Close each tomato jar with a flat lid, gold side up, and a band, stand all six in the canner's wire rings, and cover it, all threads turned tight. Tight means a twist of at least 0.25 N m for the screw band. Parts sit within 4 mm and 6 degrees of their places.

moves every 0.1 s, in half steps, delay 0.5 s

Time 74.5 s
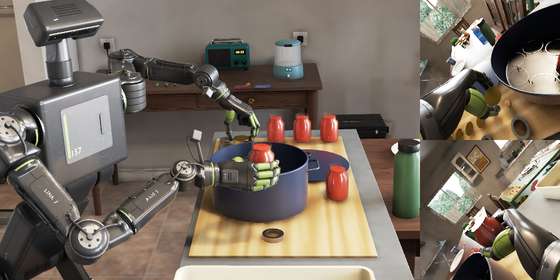C519 R533652642569508572572500431050t515513624i520578625m504578625r487581621l473585610e426672578 L522665742502600500401502517048t516485625i523422626m506423626r490460564l479461558e426612771

L508464390500532500500e585480495
L507476386500532500500
Rr500494499 L508484384499532502500t501499499
Rm501490497 L507488386497532501500
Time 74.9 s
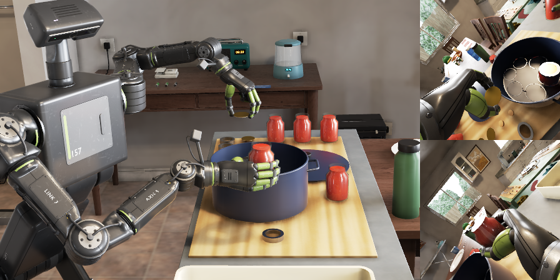C519 R533652642569508572572500431050t515513624i520578625m504578625r487580621l473585610e426672578 L523643731501600500408501539048t515485625i523422626m506423626r490460564l479461558e434610772

Rt503532493 L508488384498532499500
L508486384499530497500t500498500
L508486384498530499500
L505488385498530499500
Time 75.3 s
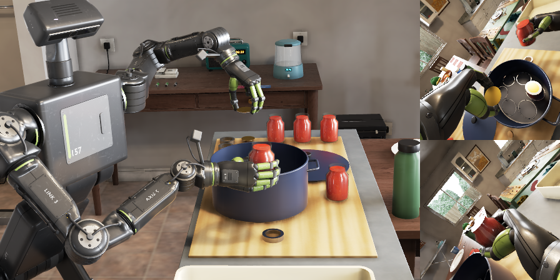C519 R533652642569508572572500431050t515513624i521578625m503578625r487580622l473585610e426672578 L525635708501600499420501561048t515485625i523422626m506423626r490460564l479461558e452607772

Rt503533493 L506488383498528499500m500502499
L507486386499526497500
L507486388501524498500
L504490398500520500500m500501500e566510402
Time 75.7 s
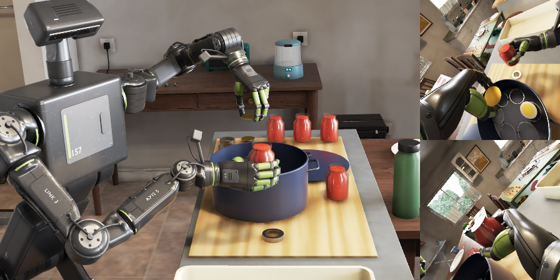C519 R533652642569508572572500431050t516513624i521578625m504578625r487580622l473585610e426672578 L528632683500600499437501577048t516485624i523422626m506423626r490460564l479461558e477609764

L501502420498514499500
L500512450499508497500
L497512477
L496502494498502499500
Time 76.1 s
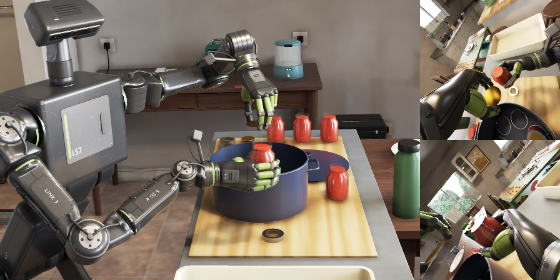C519 R533652642569508572572500431050t516513624i522578625m504578625r487580622l473585610e426672578 L530630658500600498455502589047t516485624i523422626m506423625r490460564l479461558e502617745

hold
hold
hold
hold
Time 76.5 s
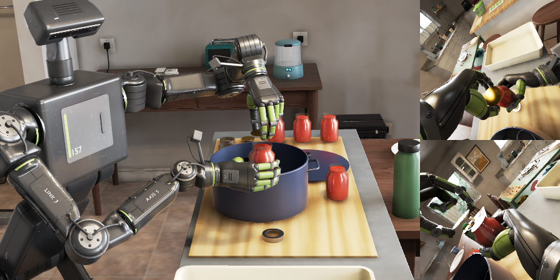C519 R533652642569508572572500431050t516513624i522578625m504578625r487580622l473585610e426671578 L532631641500600498464501593048t516485624i523422626m506423626r490460564l479461558e512619729

hold
hold
L500506496501500509500
L504514491501500518500
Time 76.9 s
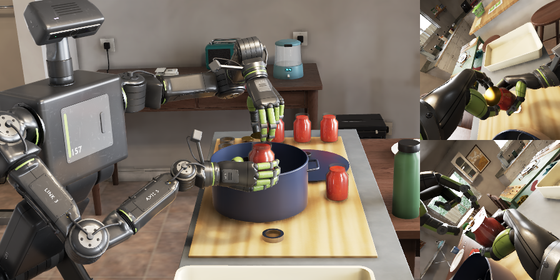C519 R533652642569508572573500431050t516513624i522578625m504578625r487580622l473585610e426671579 L532632640500600498466502594048t516485624i523422626m506423626r490460564l479461558e512619728

L504516491501500513500
L500514496
L496510498
L496506500500498500500
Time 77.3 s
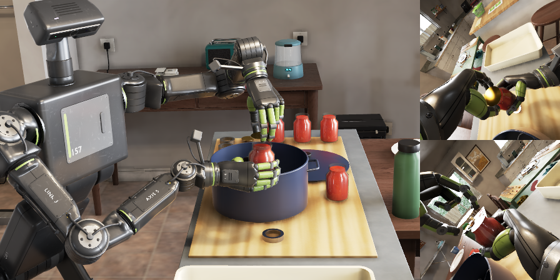C519 R533652642569508572572500431050t516513624i522578625m504578625r487580622l473585610e426671578 L532632640499600498466502594048t516485624i523422626m506423626r490460564l479461558e512619728

hold
L496500498500500500500t500499500
Lm500501500
Lt500501500i500499500m500499500
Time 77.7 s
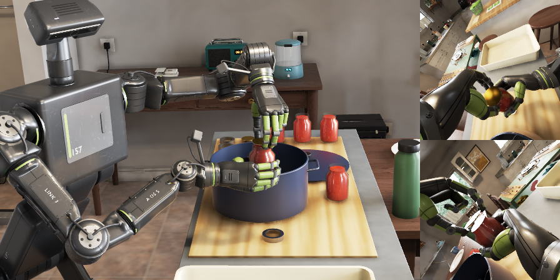C519 R533652642569508572572500431050t516513624i522578625m504578625r487580622l473585610e426671578 L533636638491600498466499594048t516485624i523422626m506423626r490460564l479461558e513621727

Lt500503500i500496500m500496500
Lt500505500i500494500m500494500
Lt500507500i500494500m500492500r500500501l500500501
Lt500504500m500495500
